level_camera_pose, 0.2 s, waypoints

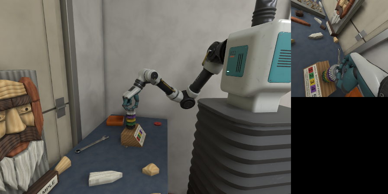R -76 257 765, 0 100 1, -82 1 -57, 4, tips 17 33 106, 19 60 108, 7 43 65, -10 40 58, -21 40 53. Base. Camera 1275, 1 23 97, 100 -4 0
R481564441500600501418501443004t500500500i500500500m500500500r500500500l500500500 B500500500

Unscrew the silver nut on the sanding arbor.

R481564441498600501456500410000t501507496i501491495m500500499r500501499l500500499
